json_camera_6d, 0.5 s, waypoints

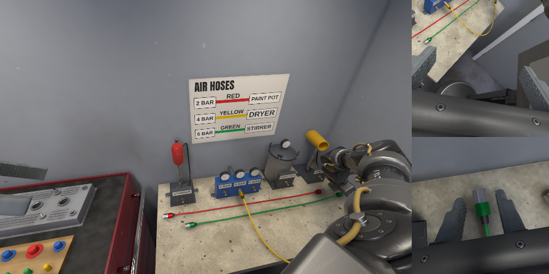R 660 259 857, 59 57 57, 26 54 -80, 40. L -252 70 253, 76 29 58, 56 14 -81, 110. Base. Camera 735, 0 -83 -56
{"right": {"position": [0.660, 0.259, 0.857], "rotation": [0.765, -0.622, -0.170, 0.260, 0.538, -0.802], "gripper": 0.040}, "left": {"position": [-0.252, 0.070, 0.253], "rotation": [0.315, -0.948, 0.053, 0.564, 0.142, -0.813], "gripper": 0.110}, "base": [0.000, 0.000, 0.000]}

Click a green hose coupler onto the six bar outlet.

{"right": {"position": [0.660, 0.279, 0.870], "rotation": [0.764, -0.620, -0.177, 0.260, 0.546, -0.796], "gripper": 0.040}, "left": {"position": [-0.252, 0.070, 0.253], "rotation": [0.314, -0.948, 0.053, 0.564, 0.142, -0.813], "gripper": 0.110}, "base": [0.000, 0.000, 0.000]}
